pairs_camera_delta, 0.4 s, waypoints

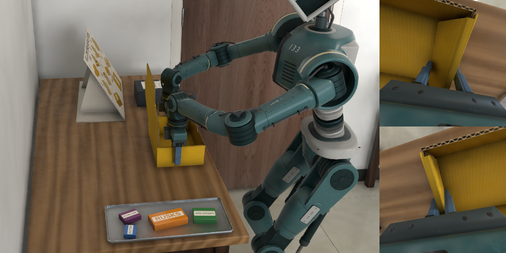R -78 5 2067, -5 89 46, 19 46 -87, 9. L -47 105 1863, -5 89 46, 18 46 -87, 50. Base. Camera 976, 4 -89 -46

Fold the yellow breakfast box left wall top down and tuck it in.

R: position x=+1 y=+5 z=+2 rotation rx=+0.1 ry=+0.0 rz=-0.6 grip=-3 | L: position x=+1 y=+5 z=-8 rotation rx=-0.1 ry=+0.0 rz=-0.1 grip=-40 | base forward=+0 left=+0 turn_left=+0.0
